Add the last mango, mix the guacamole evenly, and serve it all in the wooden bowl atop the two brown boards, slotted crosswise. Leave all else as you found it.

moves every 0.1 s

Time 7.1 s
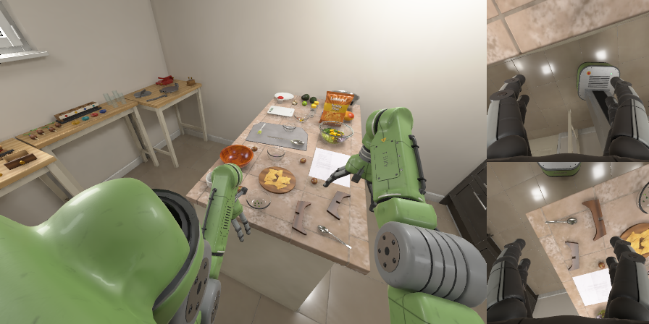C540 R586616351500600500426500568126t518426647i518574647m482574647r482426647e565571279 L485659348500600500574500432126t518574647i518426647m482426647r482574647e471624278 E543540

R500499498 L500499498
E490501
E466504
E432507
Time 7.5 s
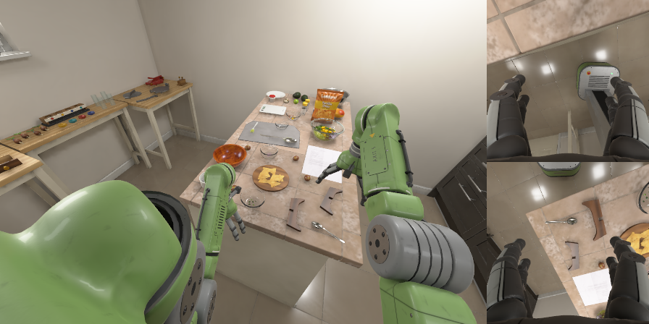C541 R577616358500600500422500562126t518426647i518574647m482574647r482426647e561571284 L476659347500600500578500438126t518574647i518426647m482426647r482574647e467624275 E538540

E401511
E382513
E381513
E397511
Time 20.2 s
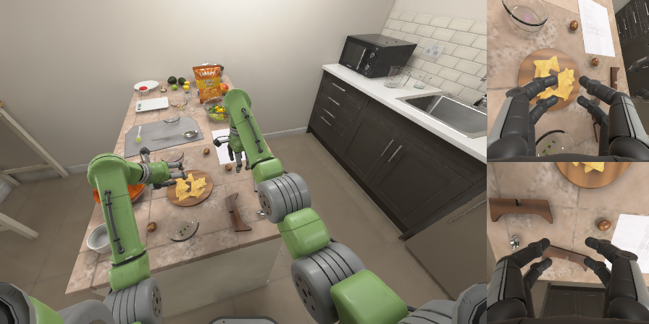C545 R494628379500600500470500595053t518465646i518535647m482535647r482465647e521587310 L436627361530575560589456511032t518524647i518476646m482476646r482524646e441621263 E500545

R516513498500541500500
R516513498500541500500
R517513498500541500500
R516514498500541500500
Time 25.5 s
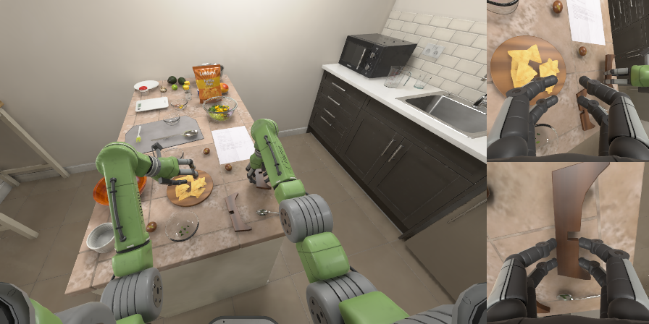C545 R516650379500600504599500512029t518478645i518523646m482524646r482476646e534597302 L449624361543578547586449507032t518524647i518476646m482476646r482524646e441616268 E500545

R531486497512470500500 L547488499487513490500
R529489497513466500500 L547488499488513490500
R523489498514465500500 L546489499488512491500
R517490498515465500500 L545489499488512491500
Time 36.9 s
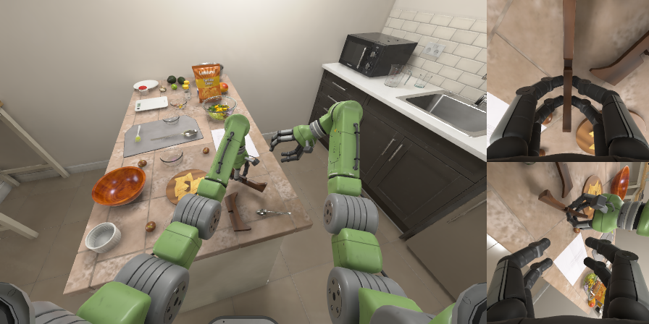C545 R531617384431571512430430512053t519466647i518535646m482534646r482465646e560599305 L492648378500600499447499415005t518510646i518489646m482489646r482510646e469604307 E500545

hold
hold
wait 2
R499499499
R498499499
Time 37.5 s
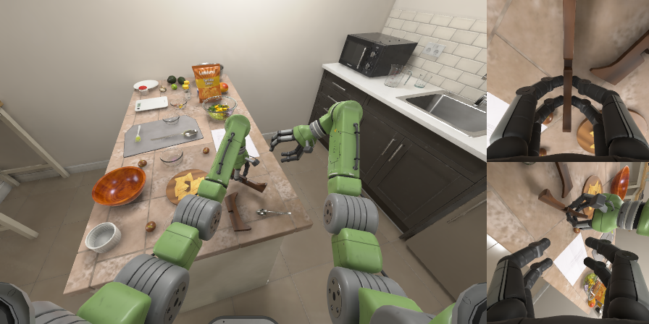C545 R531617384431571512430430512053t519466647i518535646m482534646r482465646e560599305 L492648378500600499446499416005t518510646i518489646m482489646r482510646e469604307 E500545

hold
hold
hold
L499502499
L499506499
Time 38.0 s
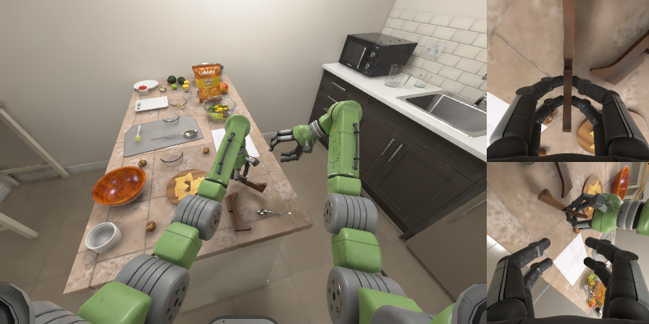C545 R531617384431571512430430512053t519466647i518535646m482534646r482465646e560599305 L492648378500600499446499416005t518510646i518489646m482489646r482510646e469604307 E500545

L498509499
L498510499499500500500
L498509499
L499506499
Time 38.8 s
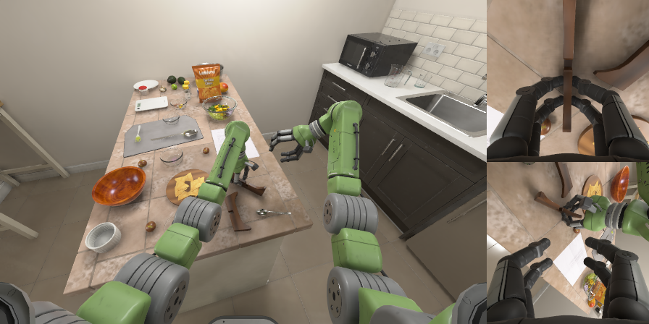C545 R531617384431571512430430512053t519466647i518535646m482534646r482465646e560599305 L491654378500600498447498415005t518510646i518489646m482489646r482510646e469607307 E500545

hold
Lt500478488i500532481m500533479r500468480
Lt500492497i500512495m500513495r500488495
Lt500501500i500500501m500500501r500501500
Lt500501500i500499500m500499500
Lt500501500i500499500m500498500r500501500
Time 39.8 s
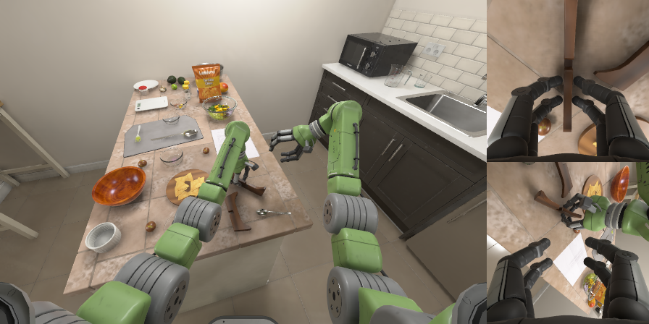C545 R531617384431571512430430512053t519466647i518535646m482534646r482465646e560599305 L491654378500600498447498416020t518518646i518482646m482482646r482517646e469607307 E500545

hold
hold
Lm500499500
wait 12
L499491499t500499500i500501500m500501500r500499500
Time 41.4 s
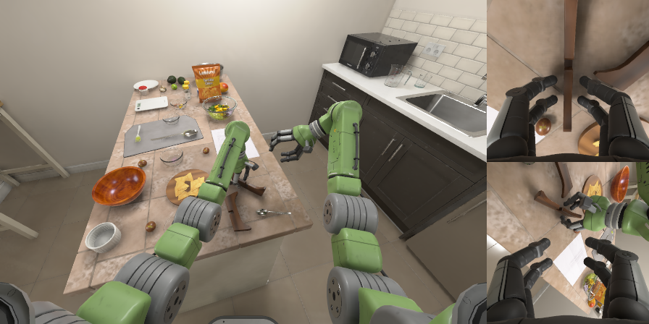C545 R531617384431571512430430512053t519466647i518535646m482534646r482465646e560599305 L491654378500600498447498416033t518525647i518476647m482475647r482525647e469607307 E500545

L499482499
L499472499
L498467498500502498500
L493465499501510492500
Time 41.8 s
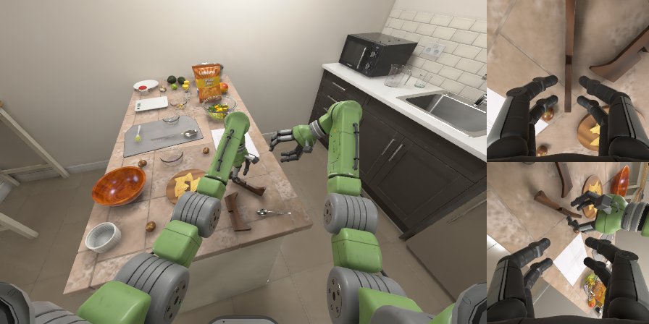C545 R531617384431571512430430512053t519466647i518535646m482534646r482465646e560599305 L491644379501600499445499416032t518524647i518476647m482476647r482524647e469601308 E500545

R497498497 L488468500502518485500
R489497492500498496500e499501501 L485470501503522482500e475484501
R480498486501495491500 L484471501504523481500
R469502478501492486500 L484470501506523480500
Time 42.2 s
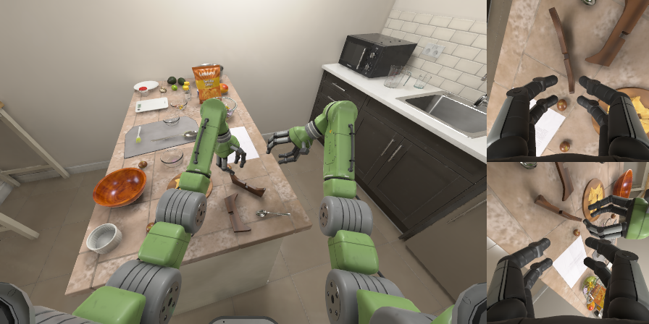C545 R527618381434575510426434509053t519466647i518535646m482534646r482465646e557601304 L487632379525597499425519437032t518524647i518476647m482476647r482524647e459597307 E500545

R462507472501489482500 L485471500508523480500
R459510470501488481500 L486470501510522481500
R459515471501489481500 L486471501511521481500
R461519472501489481500 L486471501513520481500
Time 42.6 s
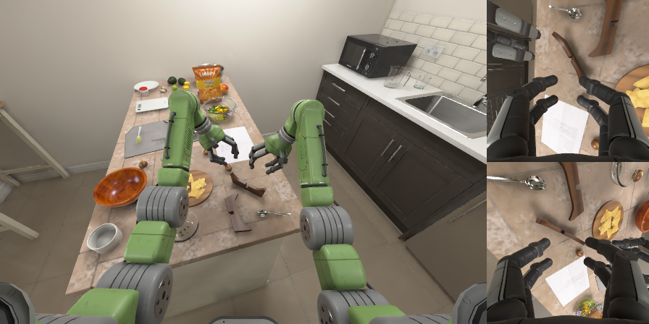C545 R511624369456590503410456494053t519466647i518535646m482534646r482465646e543602298 L482619380552586500419549468032t518524647i518476647m482476647r482524647e449595309 E500545

R462521472501489482500 L487472501514519481500
R463524473501490483500 L490477500512515484500
R465527474501491483500 L493483500509510489500
R467529474501491484500 L497491499505505494500
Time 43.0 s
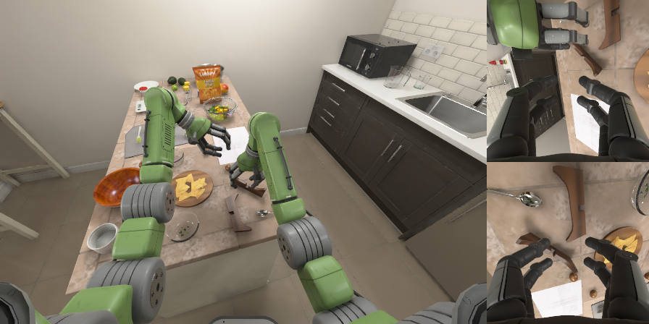C545 R496635358482598500404482480053t519466647i518535646m482534646r482465646e530606291 L478609381570572500428570497032t518524647i518476647m482476647r482524647e442593310 E500545

R470529476501491486500 L500497498502502498500
R476526481501493489500
R484519487500495492500
R493510493
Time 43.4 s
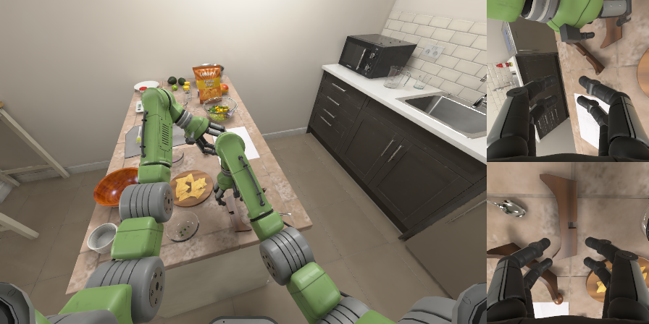C545 R486646350499600500405500469053t519466647i518535646m482534646r482465646e522611287 L478609381571570500430571500032t518524647i518476647m482476647r482524647e441593310 E500545

R499503497500499499500
hold
hold
hold
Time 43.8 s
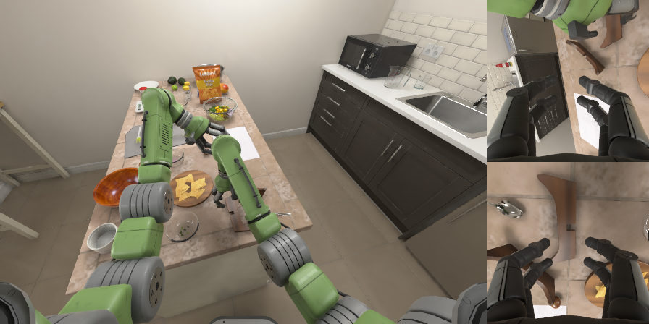C545 R485647349501600500405501468053t519466647i518535646m482534646r482465646e521612287 L478609381571570500430571499032t518524647i518476647m482476647r482524647e441593310 E500545

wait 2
R502499499 L502500499
hold
R502499499
hold
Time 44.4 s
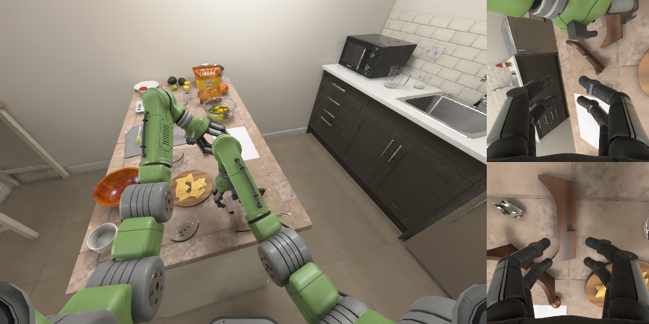C545 R485647349500600500405500468053t519466647i518535646m482534646r482465646e521612287 L478609381571570500430571499032t518524647i518476647m482476647r482524647e441593310 E500545

hold
R501504499
R502511499
R502517499500500501500e503510499
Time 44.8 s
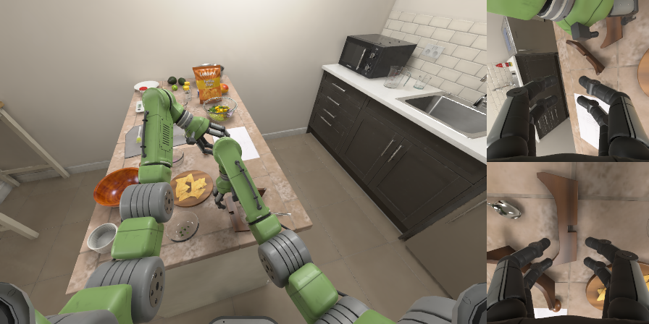C545 R486650349500600500405500468053t519466647i518535646m482534646r482465646e522614287 L478609381571570500430571499032t518524647i518476647m482476647r482524647e441594310 E500545

R502519499e503509497
R502517499e502508497 L501499498
R502514499
R501510499
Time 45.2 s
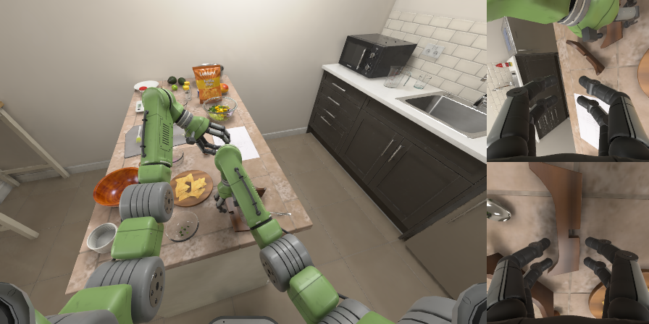C545 R486657349500600500405500468053t519466647i518535646m482534646r482465646e523617285 L478608381571570500430571499032t518524647i518476647m482476647r482524647e441593310 E500545

R500506499
R500502499
hold
hold
Rt500506500i500495500m500495500r500505500
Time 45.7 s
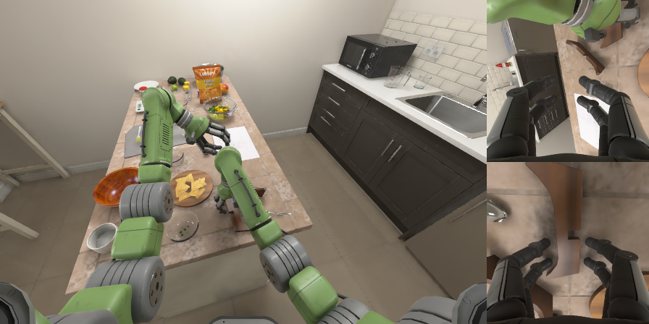C545 R486658350500600500405500468053t519466647i518535646m482534646r482465646e523618285 L478609381571570500430571499032t518524647i518476647m482476647r482524647e441593310 E500545

Rt500511500i500489500m500489500r500511500
Rt500512500i500488500m500488500r500511500
Rt500505500i500490500m500494500r500510500
Rt500504500i500499500m500501500r500499500
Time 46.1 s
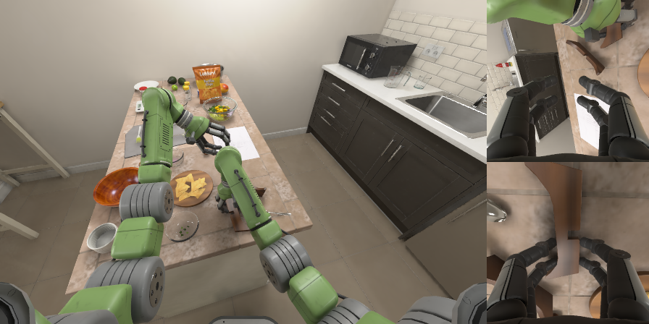C545 R486658350500600500405500468034t519476647i518525647m482526647r482474647e523618285 L478609381571570500430571499032t518524647i518476647m482476647r482524647e441593310 E500545

Rt500511496i500484495m500483495r500516495
Rt500523491i500469487m500467486r500531487
Rt500528487i500460480m500459480r500539481
Rt500526488i500463482m500462482r500537483
Rt500524489i500466483m500465483r500534484
Rt500523490i500467485m500467485r500532486
Rt500522490i500468485
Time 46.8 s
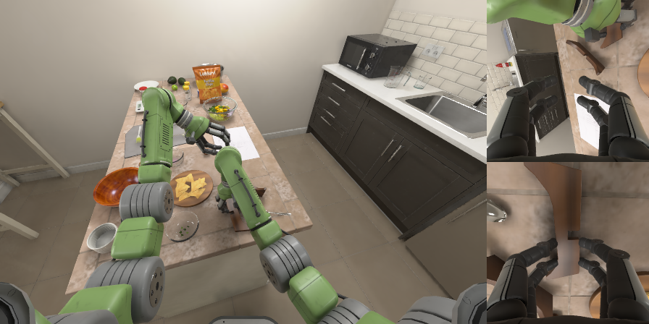C545 R486658350500600500405500468030t518478646i518524646m482524646r482476646e523618285 L478609381571570500430571499032t518524647i518476647m482476647r482524647e441593310 E500545

Rt500522491i500469486m500468486r500531487
hold
hold
Rt500521491
Rr500530487
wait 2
R501493499
R502485498500501500500
R503477495500505501500
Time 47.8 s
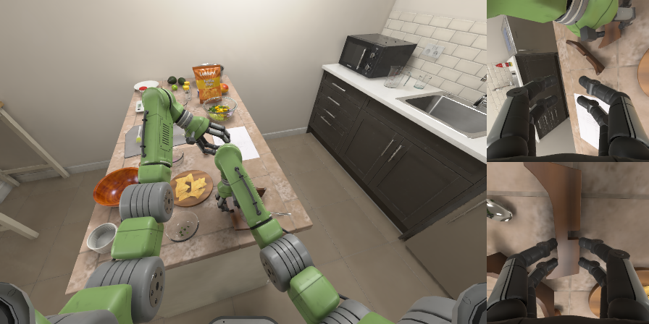C545 R486654349500600500405500470030t518478646i518524646m482524646r482476646e523616285 L478609381571570500430571499032t518524647i518476647m482476647r482524647e441593310 E500545

R506474492500511503500
R511477487499523505500
R516482484497533507500
R516485485496537508500
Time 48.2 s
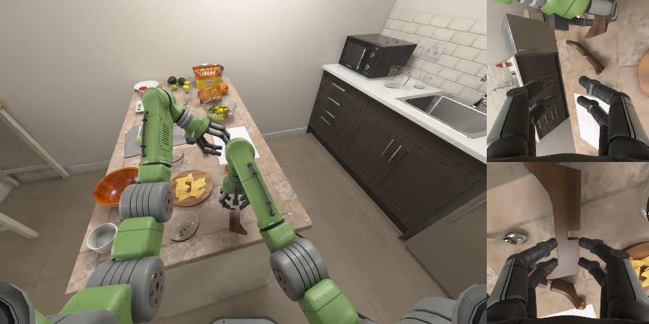C545 R491645344491600500401491507030t518478646i518524646m482524646r482476646e528611280 L478609381571570500430571499032t518524647i518476647m482476647r482524647e441593310 E500545

R514487489495539509500
R512489492494539509500
R511489494493538509500
R510489496491538508500e511494494
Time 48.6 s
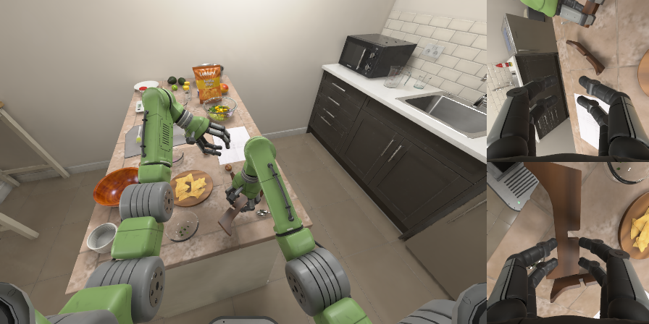C545 R495640341477597500423482562030t518478646i518524646m482524646r482476646e535607274 L478609381571570500430571499032t518524647i518476647m482476647r482524647e441593310 E500545

R509489497490537508500e509501499 Le500499501
R509490499489537509500e508503500
R508490501488537509500
R507490502487536509500
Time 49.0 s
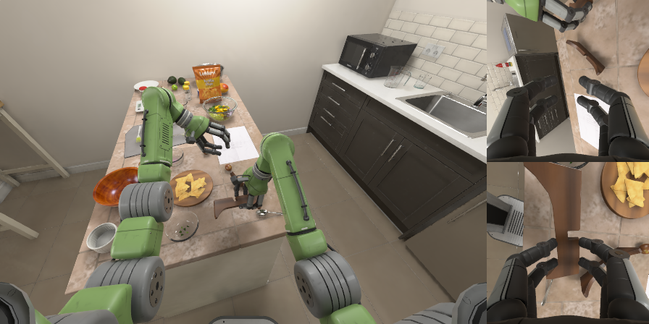C545 R498635342465594500471489595030t518478646i518524646m482524646r482476646e538606272 L478608381571570500430571499032t518524647i518476647m482476647r482524647e441593310 E500545

R506490503485536509500
R506490505484535508500
R506491507483535508500 L498499499
R505492508482534509500 L490500499
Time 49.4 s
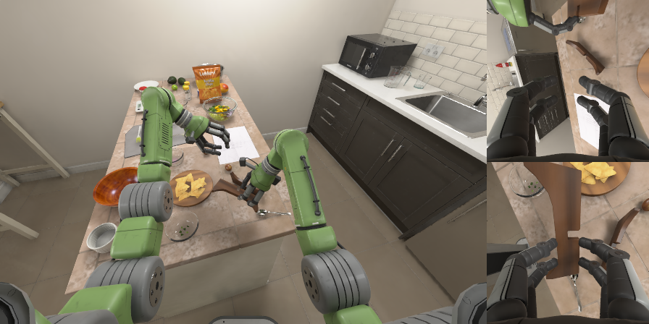C545 R500632345453588499523513596030t518478646i518524646m482524646r482476646e541603273 L477608382571570500430571499032t518524647i518476647m482476647r482524647e441593310 E500545

R504491510482534509500 L480501499
R503492512480533508500 L467503499
R502492513479532508500 L460505499
R501492514478532509500 L469509499
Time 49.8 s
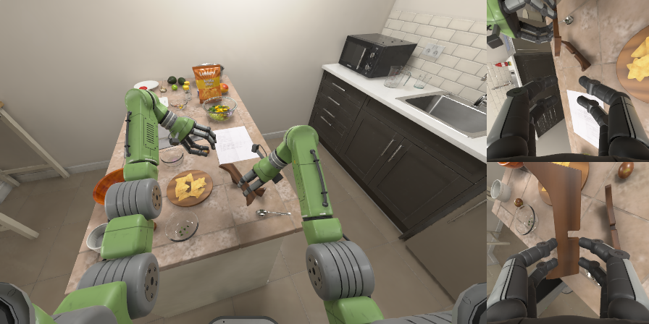C545 R501628350442581499561545566030t518478646i518524646m482524646r482476646e544600277 L463610382571570500430571499032t518524647i518476647m482476647r482524647e435590310 E500545

R501493516477532509500 L487513500
R501495520476530508500 L515512500
R500496523477528508500 L538507500
R499496521481523507500 L548505499
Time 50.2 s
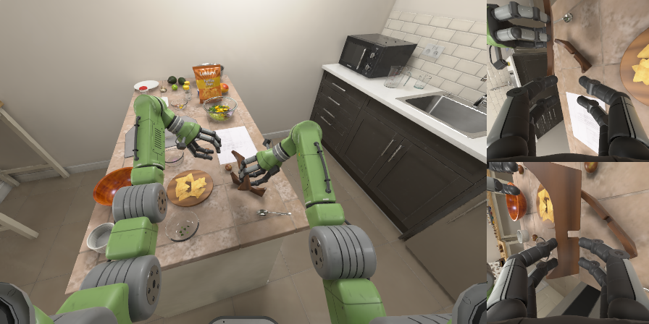C545 R500626360432573499572567515030t518478646i518524646m482524646r482476646e546595283 L472615382571570500430571499032t518524647i518477647m482476647r482524647e437594309 E500545

R499497516486517505500 L547503499
R499498508493509503500 L538502498
R499499501498503501500 L526500498
L513499498
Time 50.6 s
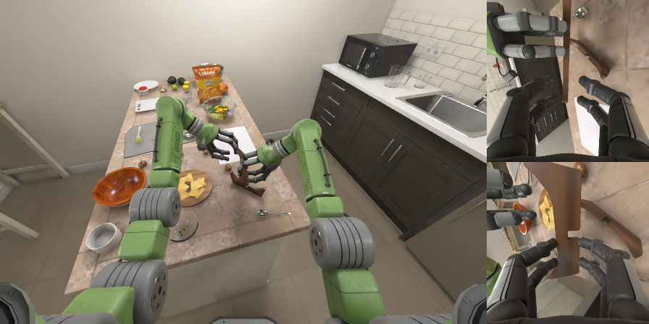C545 R499625363429571499571571499030t518478646i518524646m482524646r482476646e546593287 L486616382571570500430571499032t518524647i518476647m482476647r482524647e444598309 E500545

L504499498
hold
hold
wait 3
L499499499
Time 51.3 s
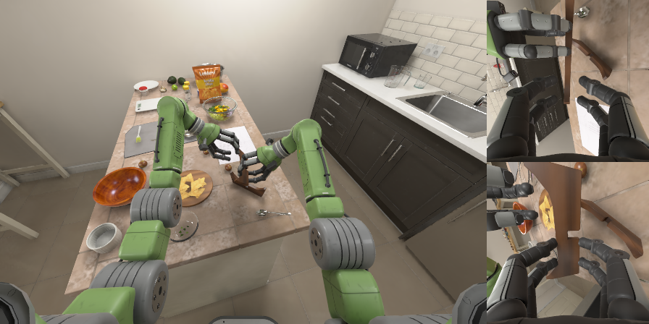C545 R499625363429571500571571500030t518478646i518524646m482524646r482476646e546593287 L486616382571570500430571499032t518524647i518477647m482476647r482524647e445598309 E500545

hold
hold
hold
L505503498
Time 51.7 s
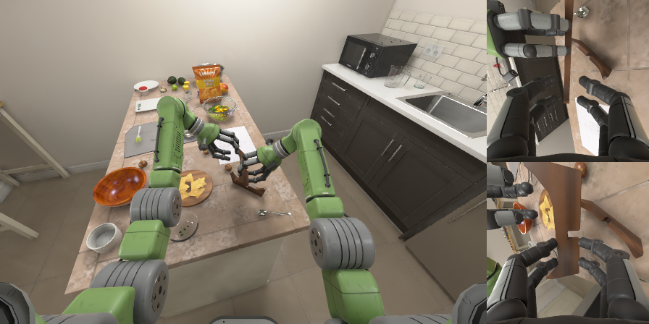C545 R499625363429571500571571500030t518478646i518524646m482524646r482476646e546593287 L486616383571570500430571499032t518524647i518477647m482476647r482524647e445598309 E500545

L509507497
L514512497501499499500
L516515497
L515514498501500500500
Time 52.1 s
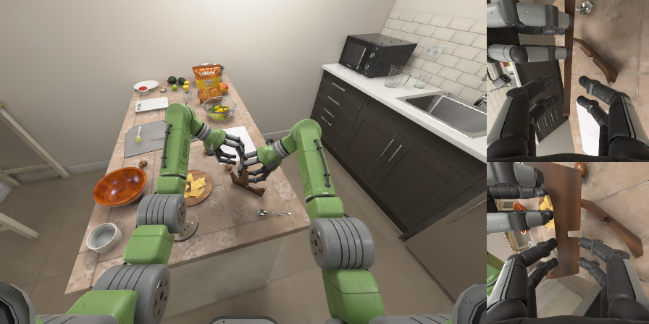C545 R499625363429571500571571500030t518478646i518524646m482524646r482476646e546593287 L492622382572570501430572499032t518524647i518477647m482476647r482524647e447602308 E500545

L513511498
L510509498
L506506499
L503502499
